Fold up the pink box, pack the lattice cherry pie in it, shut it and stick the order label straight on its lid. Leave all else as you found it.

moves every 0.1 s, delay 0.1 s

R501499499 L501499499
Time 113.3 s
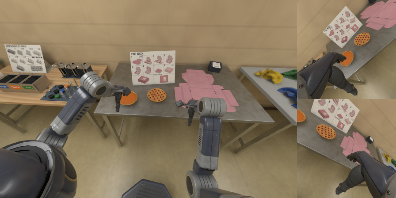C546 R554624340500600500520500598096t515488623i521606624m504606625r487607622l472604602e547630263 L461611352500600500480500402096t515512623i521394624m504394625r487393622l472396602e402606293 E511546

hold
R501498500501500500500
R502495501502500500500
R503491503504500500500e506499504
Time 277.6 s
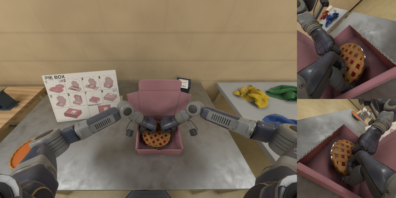C545 R524649330500600500400500499000t515526623i520533577m506534578r491530584l479540596e609582286 L499649329500600500400500499018t513499624i520467576m506466578r491469585l479460595e406602294 E500545

Rt499502499 Lt506494500
Lt505498500
Lt503499500
Rt499503499 Lt504499500
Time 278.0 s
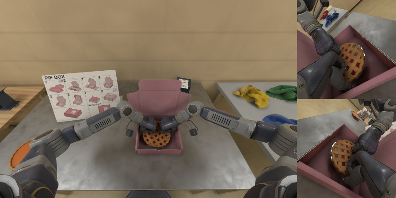C545 R524649330500600500400500499000t514525623i520533577m506534578r491530584l479540596e609582286 L499649329500600500400500499016t519497624i520467576m506466578r491469585l479460595e406602294 E500545

Rt507485501 Lt504498500
Rt506474501 Lt504497500
Rt504471499 Lt504497500
Rt498489500 Lt504497500
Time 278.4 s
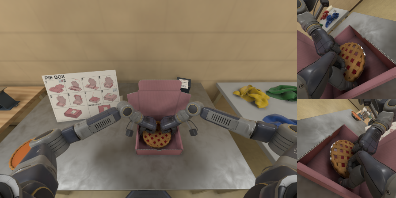C545 R524649329500600500400500499012t519507624i520533577m506534578r491530584l479540596e609582286 L499649329500600500400500499015t523497624i520467576m506466578r491469585l479460595e406602294 E500545

Rt494501500 Lt504497500
Rt490511500 Lt503498500
Rt491512500
Rt498503500 Lt500497500
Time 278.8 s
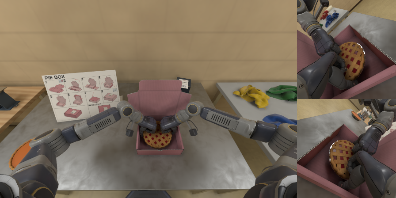C545 R524649330500600500400500499010t510509624i520533577m506534578r491530584l479540596e609582286 L499649329500600500400500499013t527494624i520467576m506466578r491469585l479460595e406602294 E500545

Rt503496500 Lt498497500
Rt504494500 Lt497497500
Rt502496500 Lt496497500
Rt500497500 Lt497497500
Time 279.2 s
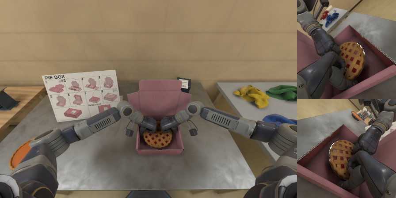C545 R524649330500600500400500499013t513505624i520533577m506534578r491530584l479540596e609582286 L499649329500600500400500499011t525493624i520467576m506466578r491469585l479460595e406602294 E500545

Lt498497500
Lt500498500
Lt502498500
R499499499 Lt504498500
R498500499 Lt505498499
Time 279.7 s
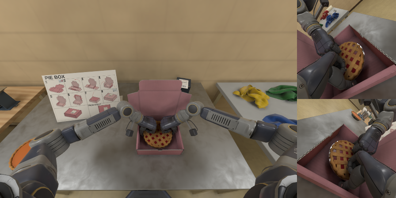C545 R524649330500600500400500499015t513503624i520533577m506534578r491530584l479540596e609582286 L499649329500600500400500499010t523491624i520467576m506466578r491469585l479460595e406602294 E500545

Lt505499499
hold
Lt500499500
Lt500499500
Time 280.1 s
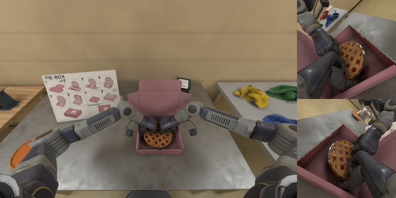C545 R523649330500600500400500499015t513503624i520533577m506534578r491530584l479540595e609582286 L499649329500600500400500499010t528491623i520467576m506466578r491469585l479460595e406602294 E500545

R500499499 Lt497501501
Lt495502501
Lt493503501
Lt497504500
Lt498502500
Lt497502500
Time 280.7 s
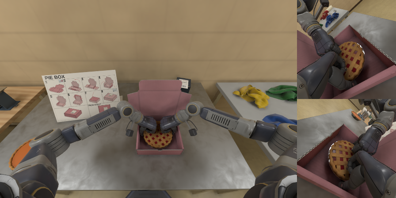C545 R523649330500600500400500499015t513503624i520533577m506534578r491530584l479540596e609582286 L499649329500600500400500499013t522495624i520467576m506466578r491469585l479460595e406602294 E500545

Lt495502500
Lt493502500
hold
Lt501501500
